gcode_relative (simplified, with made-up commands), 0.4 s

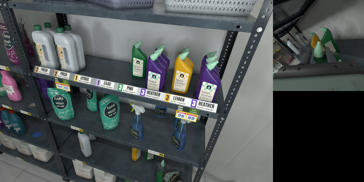R 585 -257 190, 64 75 -12, 65 -63 -43, 44. Base. Camera -145 -289 1240, 80 26 -54, 33 -94 3

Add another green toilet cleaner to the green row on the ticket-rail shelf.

G91 G1 X0.0 Y0.0 Z3.6 A0.0 B0.0 C0.0 S20.5
